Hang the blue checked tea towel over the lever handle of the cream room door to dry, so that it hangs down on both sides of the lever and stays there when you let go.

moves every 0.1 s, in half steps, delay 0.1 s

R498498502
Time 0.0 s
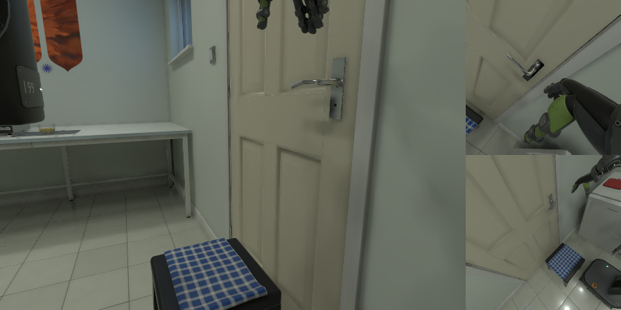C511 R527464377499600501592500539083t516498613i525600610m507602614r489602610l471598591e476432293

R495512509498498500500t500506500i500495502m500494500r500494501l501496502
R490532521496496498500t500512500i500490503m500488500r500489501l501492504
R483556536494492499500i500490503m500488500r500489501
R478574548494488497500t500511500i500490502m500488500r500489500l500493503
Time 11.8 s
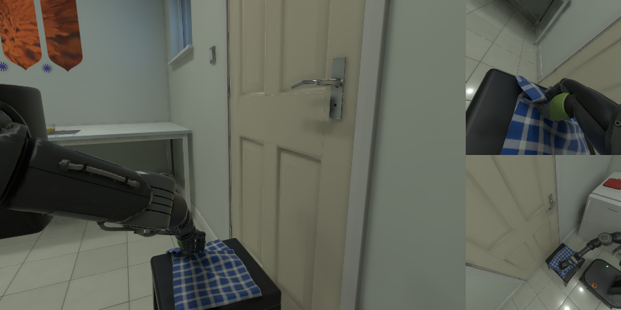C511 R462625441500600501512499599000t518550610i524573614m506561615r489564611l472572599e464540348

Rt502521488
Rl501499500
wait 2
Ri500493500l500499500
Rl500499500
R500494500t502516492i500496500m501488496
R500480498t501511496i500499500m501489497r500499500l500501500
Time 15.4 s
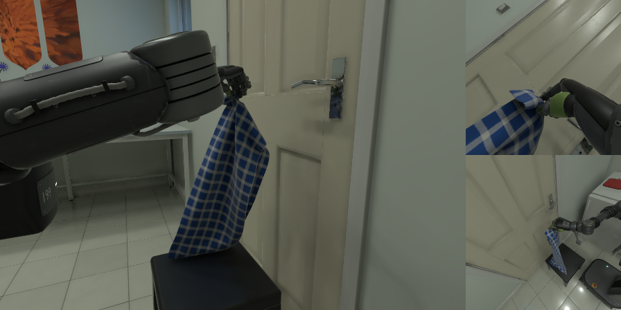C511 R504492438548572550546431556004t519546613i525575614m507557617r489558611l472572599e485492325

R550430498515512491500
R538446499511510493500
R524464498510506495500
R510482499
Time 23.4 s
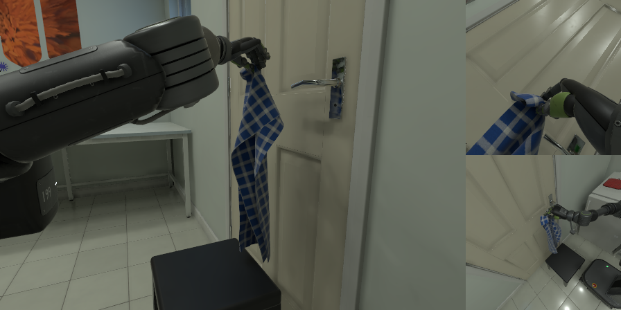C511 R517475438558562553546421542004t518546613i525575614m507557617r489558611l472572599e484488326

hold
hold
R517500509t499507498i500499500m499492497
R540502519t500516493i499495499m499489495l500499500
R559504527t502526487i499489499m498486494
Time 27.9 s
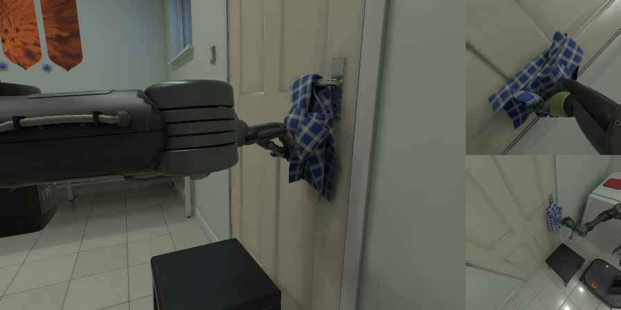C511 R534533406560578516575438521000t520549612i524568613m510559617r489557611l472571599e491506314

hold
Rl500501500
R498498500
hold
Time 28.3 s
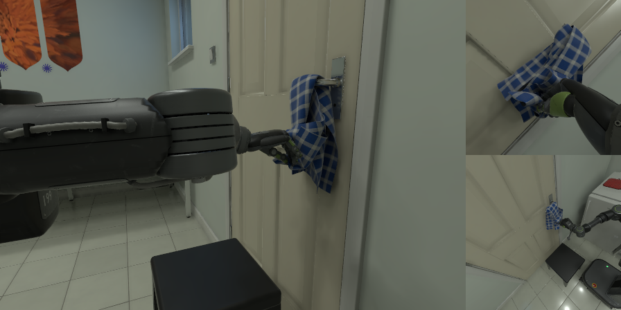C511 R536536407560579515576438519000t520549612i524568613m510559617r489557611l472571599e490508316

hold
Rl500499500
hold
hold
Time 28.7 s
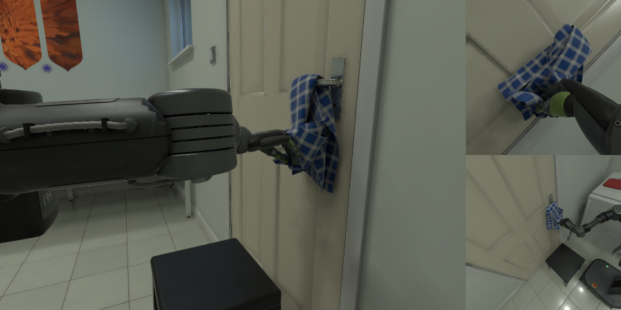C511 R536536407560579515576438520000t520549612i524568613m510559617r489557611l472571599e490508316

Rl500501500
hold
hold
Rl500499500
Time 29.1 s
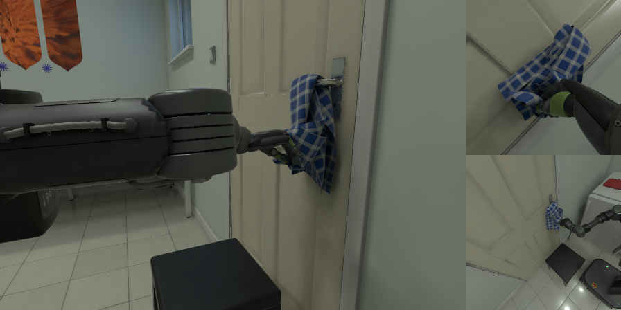C511 R536536407560579515576438520000t520549612i524568613m510559617r489557611l472571599e490508316

hold
hold
hold
Rl500501500
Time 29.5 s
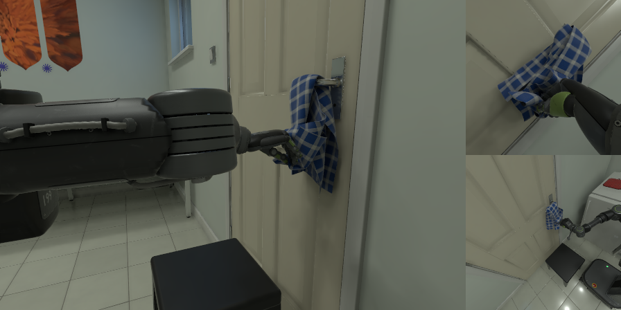C511 R536536407560579515576438520000t520549612i524568613m509559617r489557611l472570599e490508316

hold
hold
hold
hold
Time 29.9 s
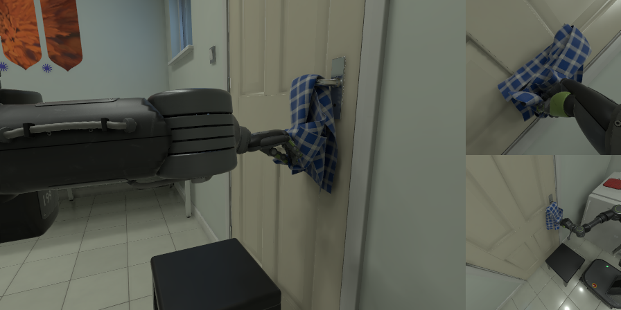C511 R536536407560579515576438519000t520549612i524568613m509559617r489557611l472571599e490508316

Rt501526485i499494499m497487495r500502501l500501500
R496498498t498504498i500507501m499502500r500516503l500508499
Rt496470504i500523499m499527501r500528503l499518496
Rt496450502i500528497m498541497r500536499l500521494
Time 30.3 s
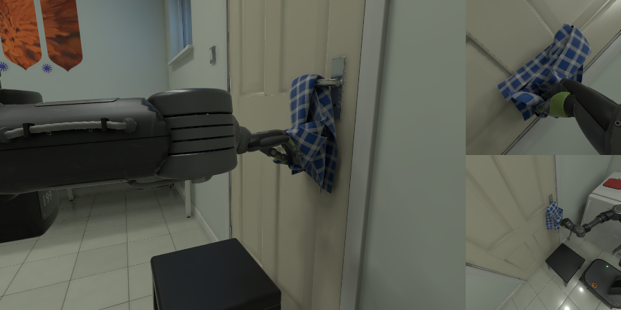C511 R535536407560579515576438519000t520550611i524571614m509561618r489565613l472575599e490508316

R496500500t498448501m498539496r500529497l499519492
R494500501t499467498i500515497m499519497r500517496
R492498499t500486498m498508498r500510497
R492498499r500505498
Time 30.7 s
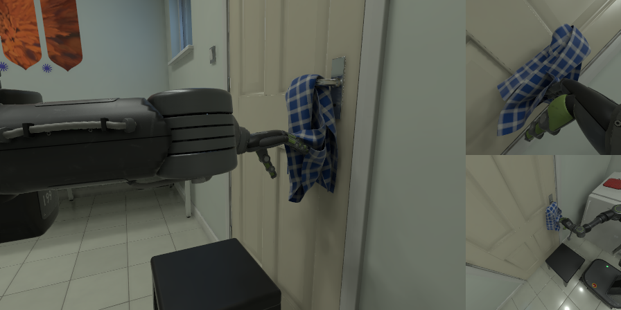C511 R535537407560579515576438519083t516499614i525598611m508600615r489598611l471594593e490508316

R490498497
R488500495m500501499
R479500494
R471500493
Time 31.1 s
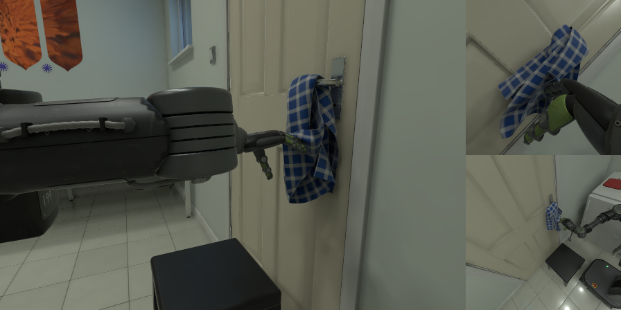C511 R533537406560579515576438519083t516498614i525600609m506602615r489599611l471595592e490508315

R461500489
R450502484
R438504479
R430504476e501504492
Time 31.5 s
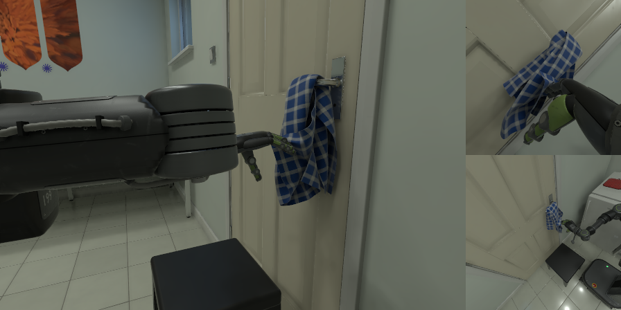C511 R525537403560579515576438519083t516497614i525600609m507602614r489598611l471596592e490507314

R423504475e501506494
R423506475e500508502
R430506478
R438504481
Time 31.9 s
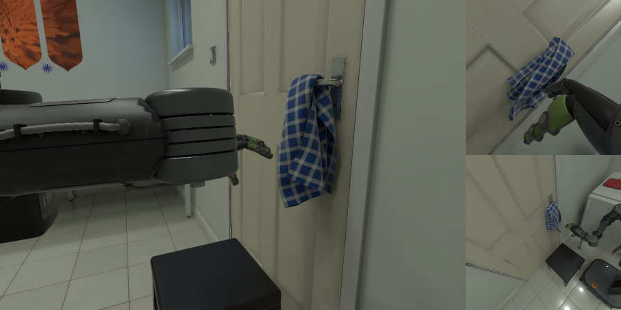C511 R510538398560579515576438519083t516497614i525600609m507602614r489598611l471596592e491508313

R449504487t500501500
R461502489
R477502494
hold
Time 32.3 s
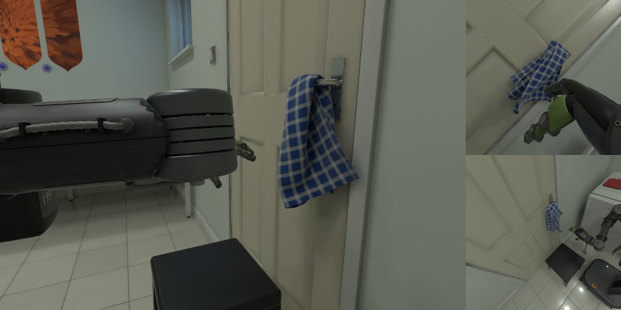C511 R500539396560579515576438519083t516498614i525600609m507602614r489599611l471596592e490508314

hold
hold
R498498500
hold
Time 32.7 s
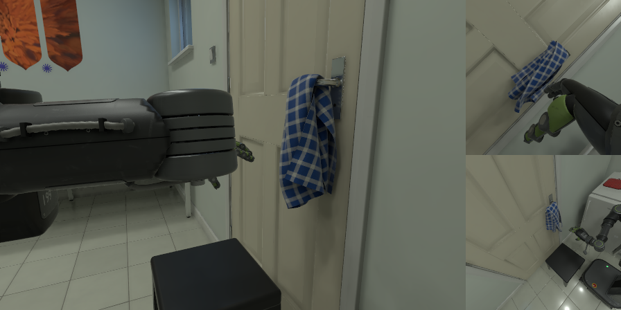C511 R500539395560579515576438519083t516498614i525600609m507602614r489599611l471596591e490508315

hold
hold
hold
hold
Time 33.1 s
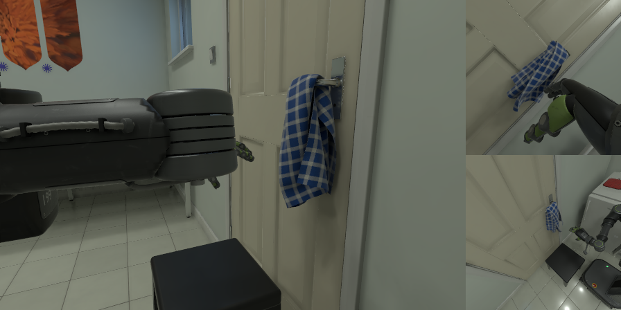C511 R500539395560579515576438520083t516498614i525600609m507602614r489599611l471597591e490508315

hold
hold
hold
hold
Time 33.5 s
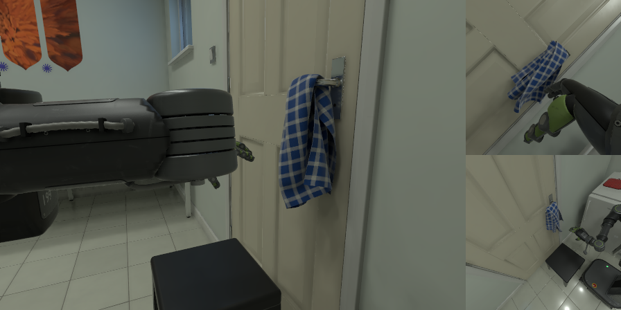C511 R500539395560579515576438520083t516498614i525600609m507602614r489599611l471597591e490508315

hold
hold
hold
hold
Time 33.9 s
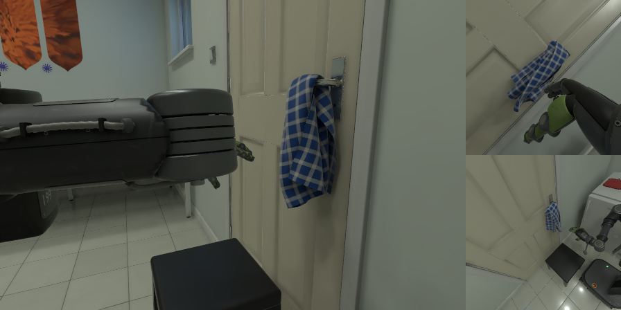C511 R500539395560579515576438520083t516498614i525600609m507602614r489600611l471597591e490508315

hold
hold
hold
hold
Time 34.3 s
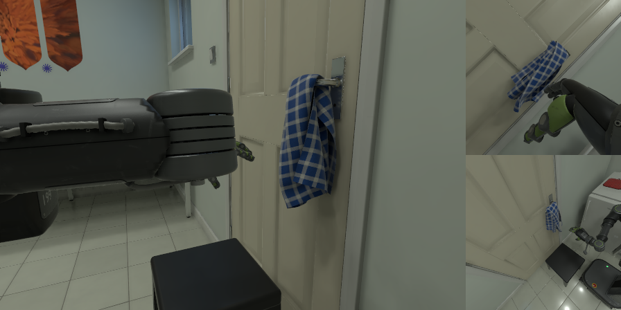C511 R500539395560579515576438520083t516498614i525600609m507602614r489600611l471597591e490508315

hold
hold
hold
hold
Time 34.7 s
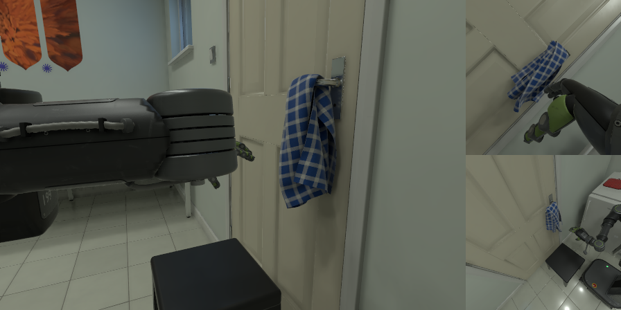C511 R500539395560579515576438520083t516498614i525600609m507602614r489600611l471597591e490508315

hold
hold
hold
hold
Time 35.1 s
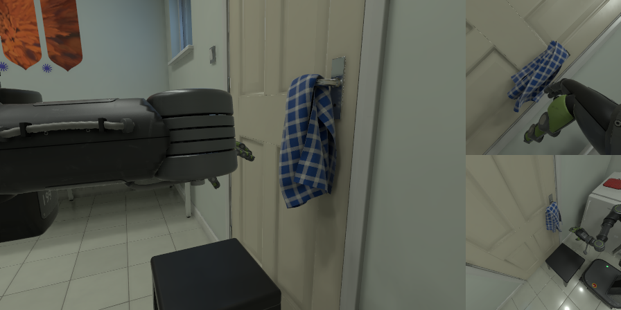C511 R500539395560579515576438520083t516498614i525600609m507602614r489600611l471597591e490508315

done
